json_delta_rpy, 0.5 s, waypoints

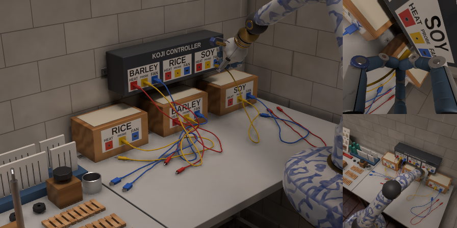R 706 -156 1008, 66 -5 -75, 31 -89 34, 1, tips 0 -10 133, 5 3 130, -8 6 133. Base. Camera -500 1107 1548, 70 -60 -38, -65 -76 -1

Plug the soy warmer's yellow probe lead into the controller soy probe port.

{"arm": {"position": {"x": 12.3, "y": 0.2, "z": -5.3}, "rotation": {"roll": 0.0, "pitch": -0.2, "yaw": -0.2}, "grip": 0.00, "thumb": {"thumb_x": 0.0, "thumb_y": 8.0, "thumb_z": -5.0}, "index": {"index_x": -7.1, "index_y": -4.0, "index_z": -4.7}, "middle": {"middle_x": 10.0, "middle_y": -7.0, "middle_z": -8.0}}, "base": {"forward": -0.1, "left": 0.0, "turn_left": 0.0}}
